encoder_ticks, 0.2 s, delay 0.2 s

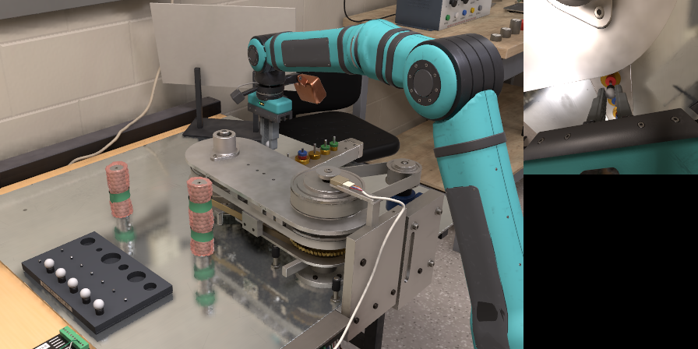R joints 74 22 82 0 76 80, 282 -783 137, 0 0 -100, 43 -90 0, 17. Base. Camera 638 534 730, -22 -87 -45, -97 25 0
2893,2301,2977,2049,2913,2960,17,0,0,2048

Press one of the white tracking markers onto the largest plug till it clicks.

2893,2303,2994,2048,2893,2960,0,0,0,2048
